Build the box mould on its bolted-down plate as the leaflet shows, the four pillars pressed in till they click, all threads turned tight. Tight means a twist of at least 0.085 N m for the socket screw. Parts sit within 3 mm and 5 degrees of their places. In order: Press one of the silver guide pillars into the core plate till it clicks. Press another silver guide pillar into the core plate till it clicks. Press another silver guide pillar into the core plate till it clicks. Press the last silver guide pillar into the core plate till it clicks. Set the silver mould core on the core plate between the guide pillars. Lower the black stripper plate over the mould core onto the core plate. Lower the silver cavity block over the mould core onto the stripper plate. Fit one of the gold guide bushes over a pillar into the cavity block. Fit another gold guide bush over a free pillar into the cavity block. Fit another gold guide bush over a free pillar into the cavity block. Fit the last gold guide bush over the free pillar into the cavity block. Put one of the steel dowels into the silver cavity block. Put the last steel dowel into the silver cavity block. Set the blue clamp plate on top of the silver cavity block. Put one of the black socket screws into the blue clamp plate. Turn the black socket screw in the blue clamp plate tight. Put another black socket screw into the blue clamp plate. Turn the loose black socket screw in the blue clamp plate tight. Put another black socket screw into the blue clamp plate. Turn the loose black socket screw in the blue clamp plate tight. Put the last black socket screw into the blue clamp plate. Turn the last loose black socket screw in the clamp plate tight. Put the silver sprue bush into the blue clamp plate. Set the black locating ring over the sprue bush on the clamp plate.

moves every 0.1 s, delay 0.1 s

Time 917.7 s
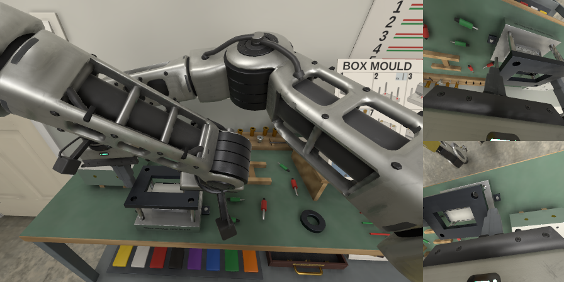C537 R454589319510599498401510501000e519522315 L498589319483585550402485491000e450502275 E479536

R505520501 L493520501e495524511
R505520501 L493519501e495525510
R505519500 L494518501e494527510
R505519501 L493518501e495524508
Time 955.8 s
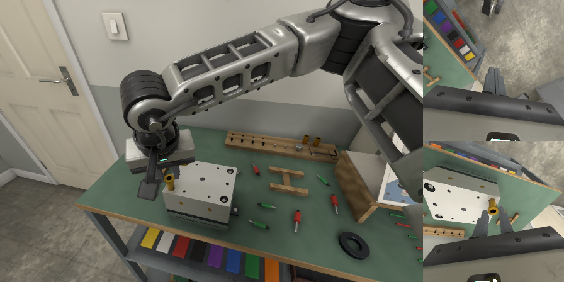C537 R479580317492595529405501470022e551510321 L417563273500600500416500446000e381516211 E479536

hold
hold
R500506500
R500511500
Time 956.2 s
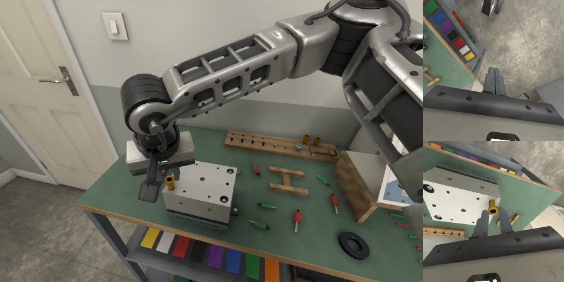C537 R479581317491595529405500470022e551511321 L417563273500600500416500446000e381516211 E479536

R500514500
R500512500
R500509500
R500506500
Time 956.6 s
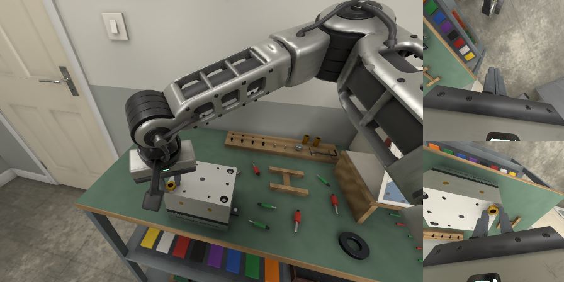C537 R479586317491595529405500470022e550513322 L417563273500600500416500446000e381516211 E479536

hold
hold
R500502500500500500516
hold
hold
